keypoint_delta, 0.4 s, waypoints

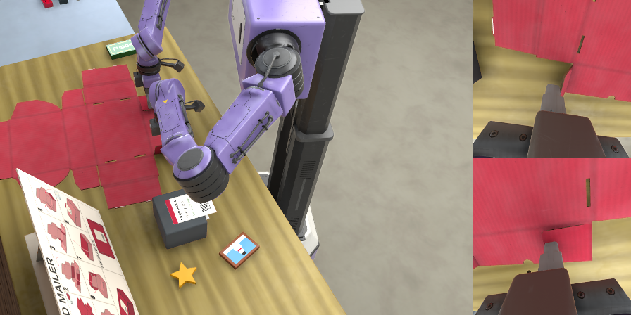R -171 1240 1189, 4 99 -15, -29 15 94, 0. L -105 1191 980, -1 100 4, -30 -4 95, 0. Base. Camera 2044, 5 78 62, 100 -7 0

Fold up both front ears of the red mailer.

R500505500500500500500500500 L477519565495495523495499524 B500500500
